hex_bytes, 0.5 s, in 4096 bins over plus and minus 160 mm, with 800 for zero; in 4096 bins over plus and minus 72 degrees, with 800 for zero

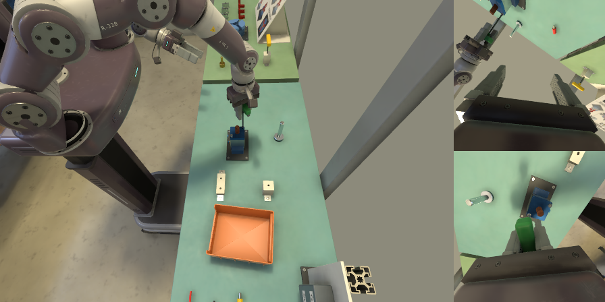R 23 581 519, 0 100 -1, -89 -1 -45, 24. L -145 504 753, 86 43 -27, 7 42 90, 94. Base. Camera 1602, -5 85 53, 100 6 0

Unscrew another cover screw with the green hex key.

8008047F18097FC1A9FFF800800800800800800000800800800
